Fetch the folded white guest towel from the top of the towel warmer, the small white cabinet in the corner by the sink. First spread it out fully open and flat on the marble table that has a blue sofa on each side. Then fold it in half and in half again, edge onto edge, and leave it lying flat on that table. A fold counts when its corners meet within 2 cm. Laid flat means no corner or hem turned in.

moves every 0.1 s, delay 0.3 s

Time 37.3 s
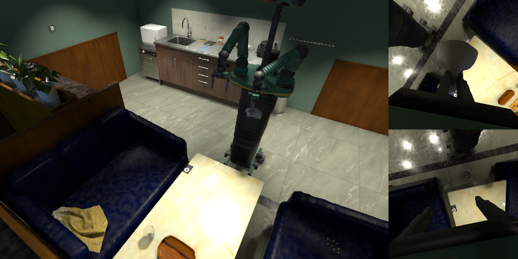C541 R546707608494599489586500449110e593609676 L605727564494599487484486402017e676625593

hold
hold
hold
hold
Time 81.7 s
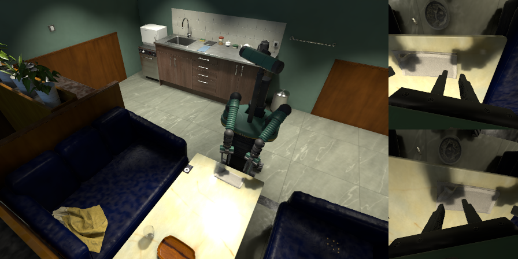C541 R560833530492595471596500473045e584723612 L601833505477594474576501435030e664721564

hold
hold
R501499501
hold
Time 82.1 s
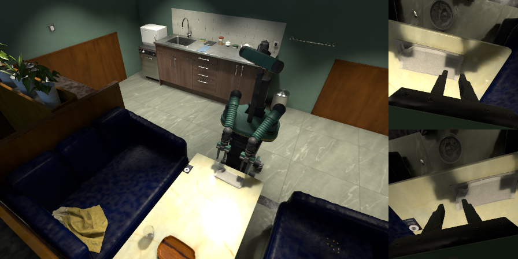C541 R553833537484595473585500447045e584721615 L596833507484595474585500448030e657722564

hold
L500498501
hold
R501499501
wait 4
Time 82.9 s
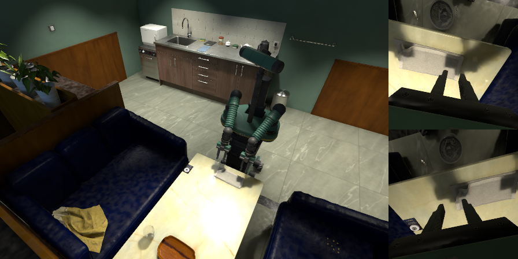C541 R553833537484595474585500448045e584721615 L597833507484595474585500447030e657722564

Le493500504
Le487498509
Le485497510
Le486498509
Re494501500
Re486500502
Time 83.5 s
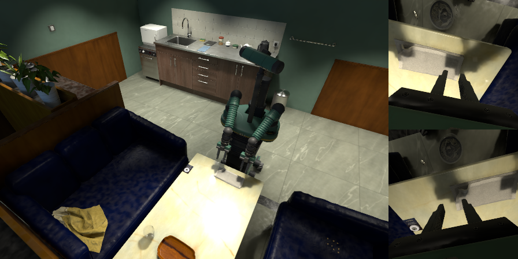C541 R553833537484595474585500448045e584721615 L597833507484595474585500447030e655721567

Re481500503
Re479500503
Re478501503
Re477502503
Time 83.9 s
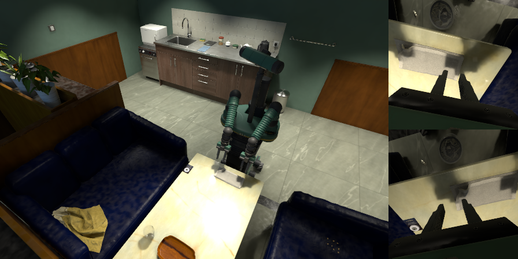C541 R553833537484595474585500448045e582721615 L597833507483595474585500447030e652720569

Re476504503
Re476505503
Re475506503
Re474507503
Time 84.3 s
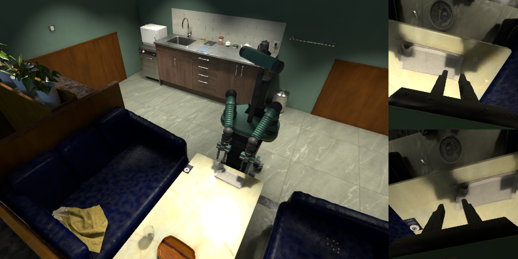C541 R553833537483595474585500448045e571721617 L597833507484595474585500447030e651720569

Re473509503
R503503497496500502491e485507500 L502504499496500502500
R507510490491501506500 L507513496491500505500
R513515485486500509500 L511519494487500508500
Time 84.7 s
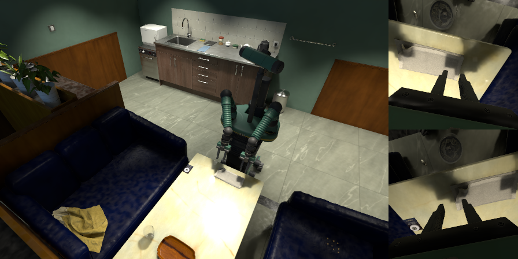C541 R553833537483595474585500448045e560724619 L597833507484595474585500447030e651720569

R515516484485500510500 L513522494485500510500
R515516486486500508500 L511522496486500510500
R512518489488500507500e528511479 L508521497488500508500
R509520492491499505500e513515480 L506520496490500505500
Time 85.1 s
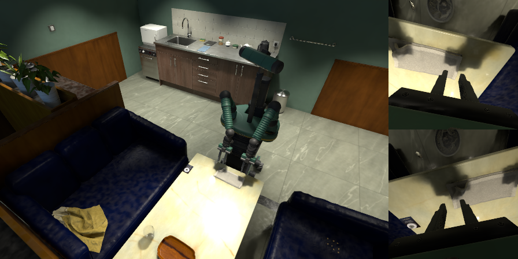C541 R555838533476590463585501447036e565724616 L599839505478590464585500447030e649720571

R505522495 L504520497
R502521498497500501500 L502519499
R500516500 L501516501
R500510501 L500510502
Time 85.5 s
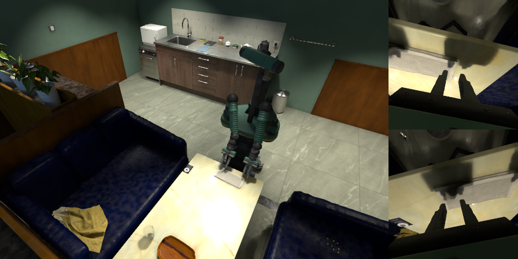C541 R561847528468580449585500447036e577729606 L603849503467579449585501447030e631727575

hold
L500499501
R500498501
hold
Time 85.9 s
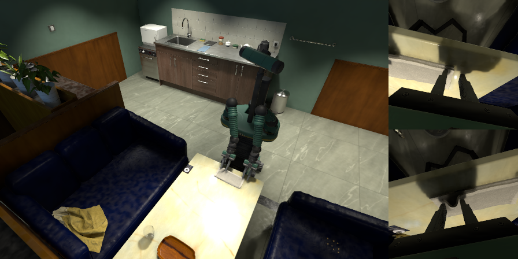C541 R561854527467579447585500447036e575733603 L603856503467579448585500447030e628731573

R500499501
R500500501501500500500 L500500501
R500500500 L500501500499499501500
hold
hold
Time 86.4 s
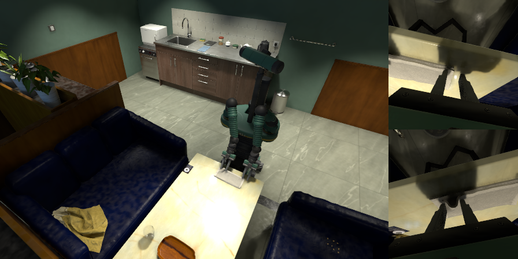C541 R561854527467579448585500447036e575733603 L603856503468579448585500447030e628731573

R500499501
hold
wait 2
R504499498500500500490 L498499502500500499470
R507499496500500500490 L497499503
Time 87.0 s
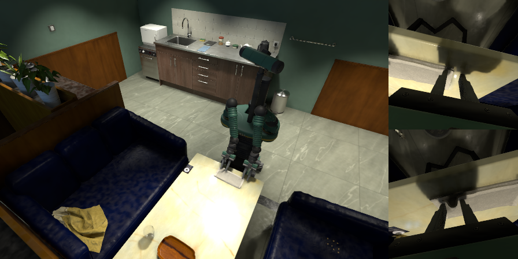C541 R561854527467579448585500447036e575734603 L603856503467578447585500448030e627732573

R506498498500500500490 L498499502500500500500
R502498500500500500490
R501498500500500500490
R500499500500500500492
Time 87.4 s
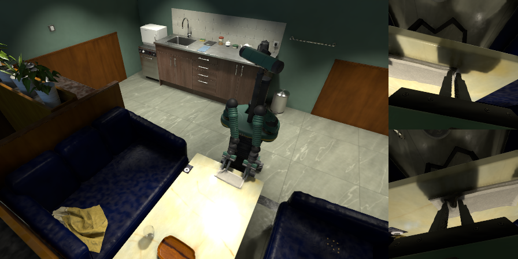C541 R563854526467579448585500447025e576734602 L602856503468579447585500448002e626732573

R500499501500500500493
hold
hold
hold
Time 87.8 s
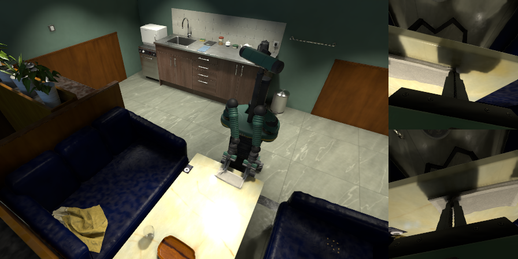C541 R563854526467579448585501447007e577734602 L602856503467578447585500448002e627732573

R499492499 L499493499
R498485498 L499486498
R499481498 L499482498
R499483499 L499482499
R499489500 L499488500
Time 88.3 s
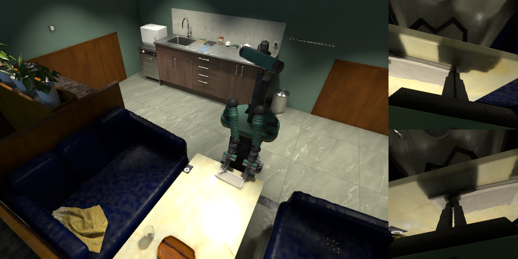C541 R563853525467579448585500447007e577733602 L602855503468579447585500448002e627731574

R500495500
hold
hold
hold
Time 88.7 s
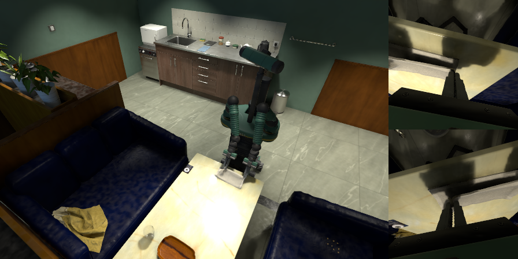C541 R562847525467579448585500447007e578730605 L601849502468579447585500448002e631727575

hold
R493486492501500499500 L494484491501500499500
R487474481502500498500 L487470481503500498500
R484470474503500498500 L484466473504500498500
R483475472504500498500 L483471470503500498500
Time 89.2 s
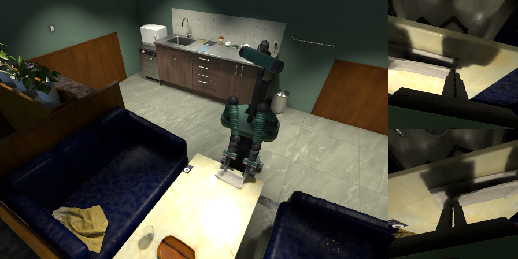C541 R561846523468580449585501447007e578729606 L600847501468579448585500448002e633726575

R481482469504499498500 L481478466503500498500
R479489467504499497500 L479486465504501497500
R478498465505500497500 L478495464505501498500
R478505466505500497500 L478504465505500498500
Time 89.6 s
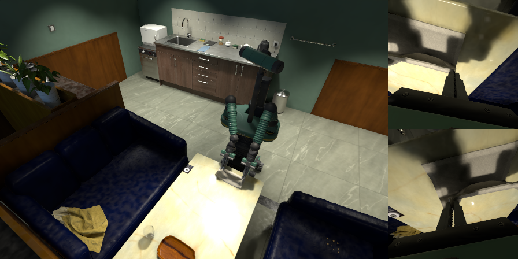C541 R554835511470583453585501447007e570732606 L593836488471583452585500448002e645724567

R480512468504499497500 L479512467504500498500
R481516472503499498500 L481516471503500498500
R484519477502500499500 L484519476502500498500
R488520481501500499500 L487520480501500499500
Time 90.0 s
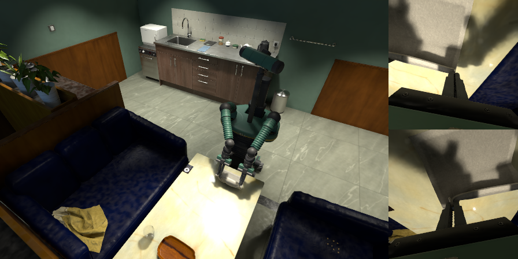C541 R545838497475588460585500447007e561748597 L584837473474587459585500447002e647737552

R491521485501500500500 L490520485501500499500
R493519489501500500500 L492518489
R496511494 L495511494
hold
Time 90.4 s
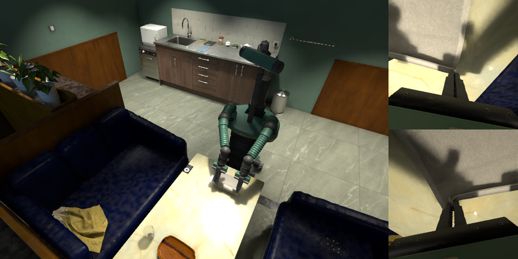C541 R540847488477590463585500447007e561766589 L578847464476590462585500448002e641753544

L500497501500500500500
hold
hold
hold
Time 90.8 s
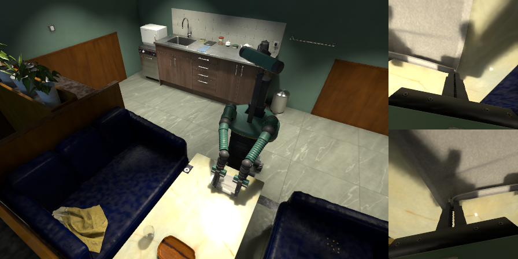C541 R539850486477590464585500447007e563772588 L577850462477590462585500447002e640757543

hold
R500498502
R500498503 L501498502
hold
hold
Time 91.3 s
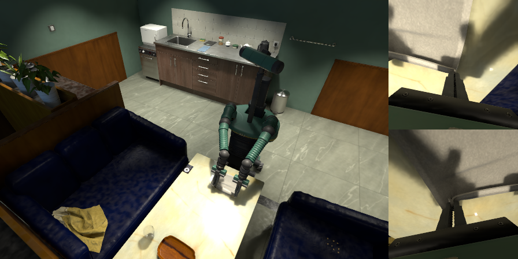C541 R538850486477590463585500447007e563772588 L577850462477590463585500447002e640757543

hold
R497497504500500500540 L501497501500500500530
R494496505500500500540 L502496500
R493494506500500500540 L503495499
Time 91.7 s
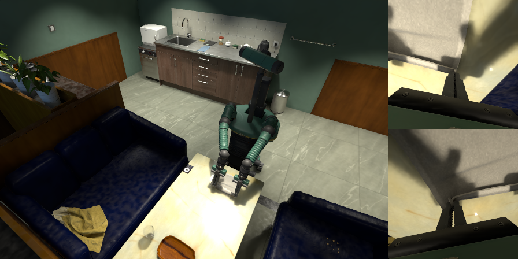C541 R538850486477590463585500447007e563772588 L577850462477590463585500447002e640757543

R493492507500500500528 L503492499
R494485509 L504485501
R496477511 L504477505
R501470518502500498500 L506470515502500498500
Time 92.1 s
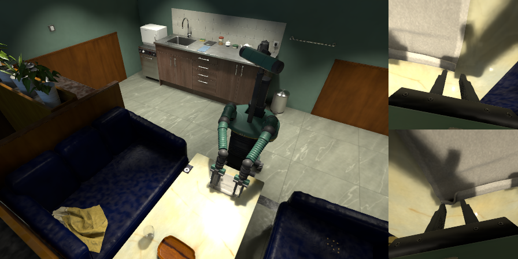C541 R536848488477590463585500447050e560769589 L578848462477590463585500447032e641757543

R506467526504500497500e489471515 L509466525504500497500
R512469535507500496500 L512469536507500496500
R516474542509500495500 L514475544509500495500
R520481547510500494500 L517481550510500494500
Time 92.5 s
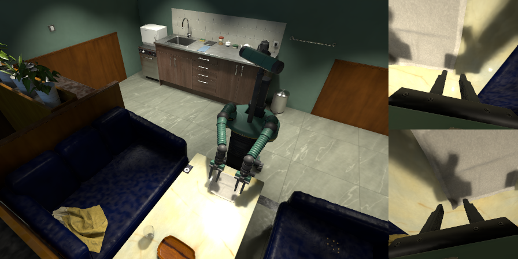C541 R536838494479591466585500447050e557757594 L580838467478591465585500447032e644747546

R520486547510500494500 L517486548509500494500
R513492531507500496500 L512492532507500496500
R506496513 L505497513
R502500502
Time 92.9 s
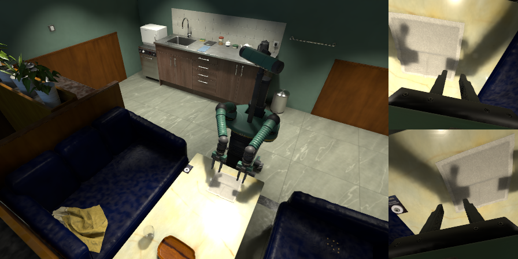C541 R542830510484596476585500447050e555745601 L586830483484596475585500447032e647737552

hold
hold
hold
hold
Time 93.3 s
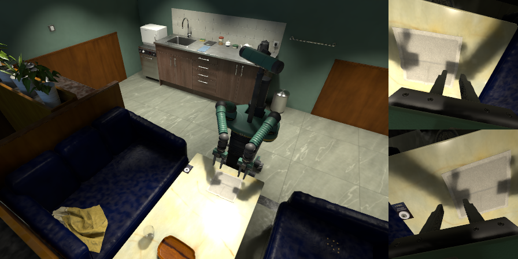C541 R544829515487597480585501447050e554741605 L588829488487597479585500447032e648733555

R500499500
hold
hold
hold
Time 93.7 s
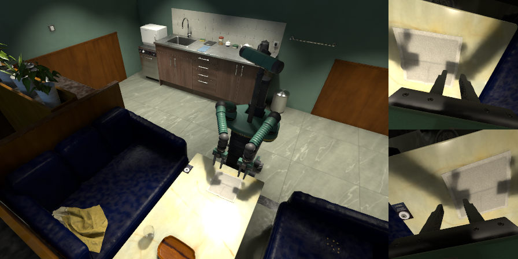C541 R544829515487597480585501447050e554741605 L588829488487597479585500447032e648733555

R506516506500498499478 L502516512500498500496
R511535510500496499500 L504535524500496500500
R512544513500495500500 L505544529500495500500
R511541513499495500500e495509497 L505542527499495500500
R510537510499496500500e495512495 L504538521500496500500
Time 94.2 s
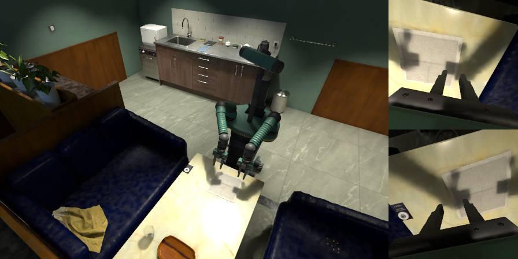C541 R546834516488597480586500449038e554742604 L589834491487597479586501449028e647733556

R506533506500497500500 L503532513500498500500
R503525503 L501525506500499500500
R501517502 L501517503
R503508504 L502508504
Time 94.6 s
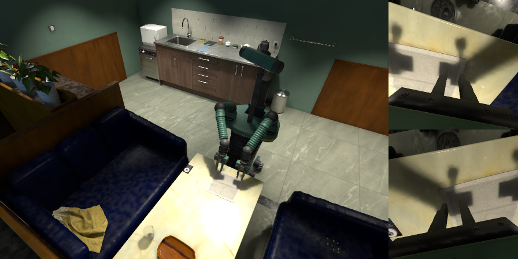C541 R550851521489597479589500454028e552746602 L591851501489597478589500455028e642735556

R504503507499501500500 L504503506
R506501511 L505500508500501500500
R507500513500502500500 L506500510500502500500
R508500515501502500500 L506500510500502499500
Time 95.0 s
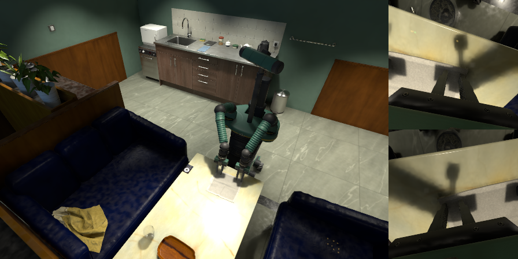C541 R551858521489597479589500455028e553747601 L591858502489597478589500455028e641737556

R507499514501502500500 L506499510500502499500
R505494510 L504494508
R503487505 L503487504501501500500
R500474500 L500474499500501500500
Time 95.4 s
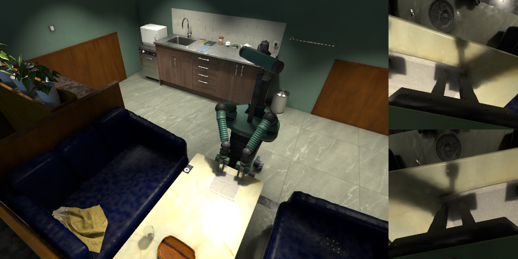C541 R554858526489597478588500453028e554744603 L593858505488597478589500453028e641735557

R496464497500501500500 L498463494
R491457491499502500500e496490510 L495457485499502501500e516491501
R487456486498503501500e496494507 L493456476499503501500e516496496
R484457482498503501500 L492456471498503501500e511500495
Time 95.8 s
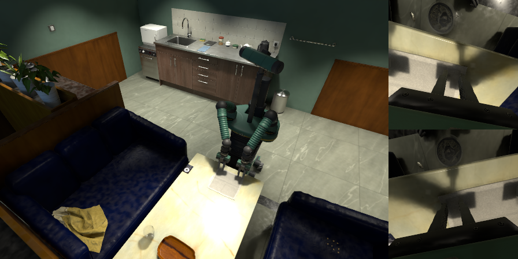C541 R554851528488597479588500452028e555738607 L594851506488597478588500452028e645730560

R485460483499503501500 L492459473498503501500
R490473490499502501500 L495473483
hold
hold
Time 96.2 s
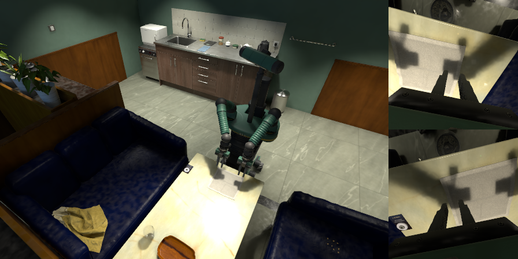C541 R549833521486596477586500448028e554736609 L591833496486596477586500449028e650728559

hold
hold
hold
R500499501 L500499500
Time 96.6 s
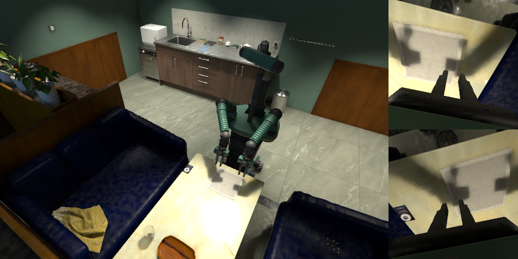C541 R547829519485596477585500448028e555736609 L590829493485596476585500448028e651729559

hold
hold
hold
R491508483495500502500 L490507485496500503500
R482517465491499505500 L481516469491499505500
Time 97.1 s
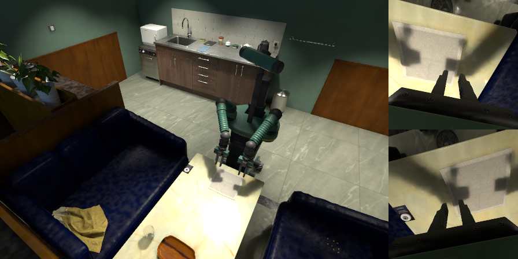C541 R547829519485596477585500448028e555736609 L590829493485596476585500448028e650729559

R478523456489498506500 L476523461489498506500
R478523456489498507500 L475522460488498507500
R478521458488499507500 L476520461488499507500
R479520458488499507500 L477519462488499507500
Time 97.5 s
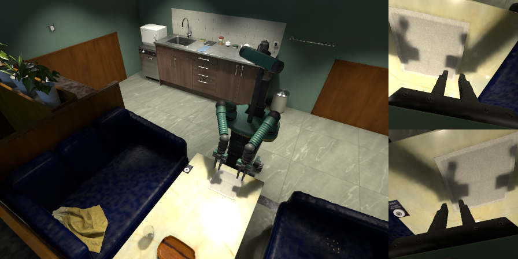C541 R541835508481593468586500449028e555743603 L583835483481592467586500449028e646735555

R481521462489498506500 L479521465489499506500
R484522467490498506500 L482522471490499505500
R488522477492499504500 L487522480493499504500
R494522487495500503500 L492522489495500503500
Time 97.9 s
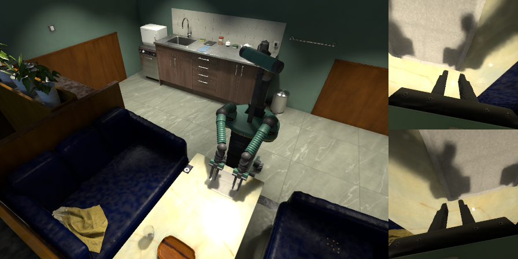C541 R533844492474586456586500450028e556754596 L575843468474585455587500450028e639744551

R497520495 L497520495
R500517499 L499517500
R500510501 L501509501
L501502501
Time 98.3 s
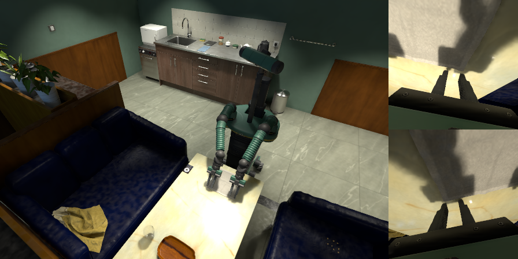C541 R528854484471581449587500451028e558766591 L570853460470580448587500451028e633756548

hold
hold
hold
R502503501500500500490 L498500501500500500490
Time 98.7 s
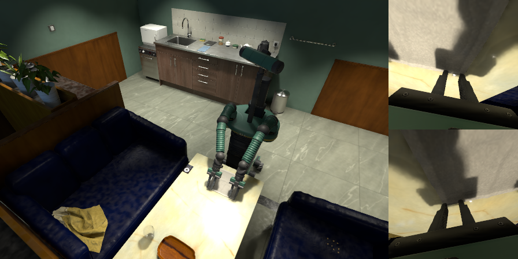C541 R528857483470580448587500451028e558770590 L570857460470579447587500451028e631759547

R503503500500500500490 L497500502500500500490
R504503500501500499490 L497500503500500500490
R503503500501500499491e498508499 L497500502500500500491
R503503500501500500491e498507501 L498500501500500500492
R501503501500500500495 L500500501501499499495
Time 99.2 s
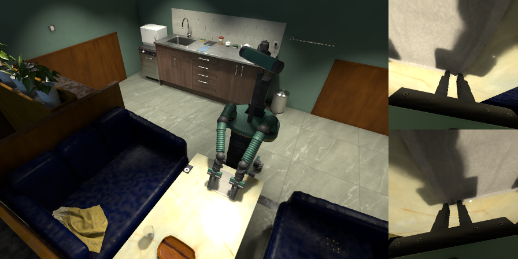C541 R529857483470579447587500451019e559770590 L569857461470579447587500451018e631759548

hold
L500500500500500500500
R501503502 L500500500
hold
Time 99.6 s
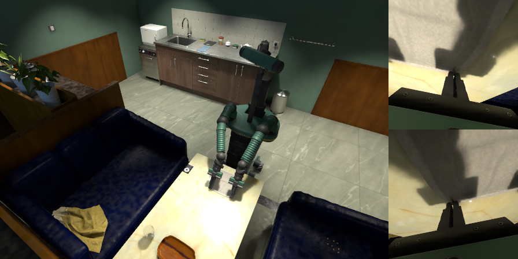C541 R530857483470579447587500451004e558770590 L568857461471580447587500451003e630759548

L500500500500500500490
hold
Le496503501
Le492502505
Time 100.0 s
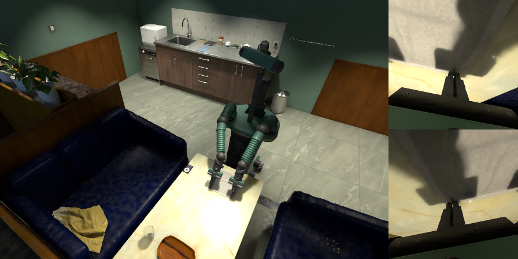C541 R530857483470579447587500451004e558770590 L568857461470579447587500451003e630759548

hold
Le491503505
hold
R503495505 L502492504499500500500e492493509
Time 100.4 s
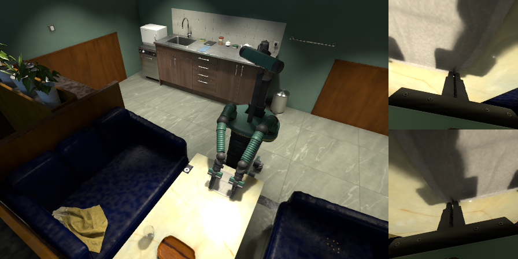C541 R530857483470579447587500451004e558770590 L568857461470579447587500451003e629759549

R508478513499500501500 L507476512498500501500
R511463521496500502500 L511462521496499502500
R515457528495499503500 L515457528495499503500
R515465529495500503500 L515465528495500503500
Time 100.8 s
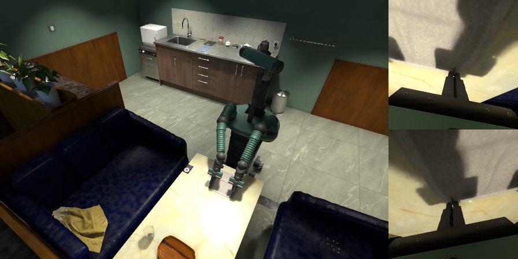C541 R530857483470580447587500451004e558769590 L569856462470579447587500451003e626758552

R512479524496500503500 L513479523495500502500
R511489519497500502500 L510489519496500501500
R510491518497500502500e532484505 L509491518497499502500
R509492521497501502500 L510492519496499502500
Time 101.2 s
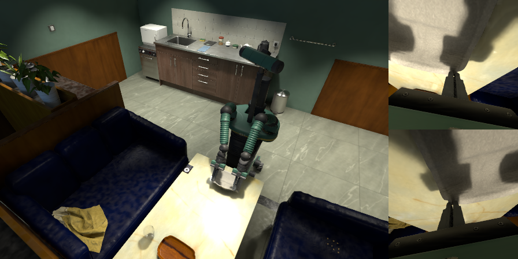C541 R535842493468574442587500452004e566746596 L574841472467574442587501451003e628740562

R511497526496501502500 L512496523495500502500
R512501527495500503500 L512500526495500502500
R514504526494499503500 L513504528495499503500
R517509528494500503500 L515510530494499503500e492500510
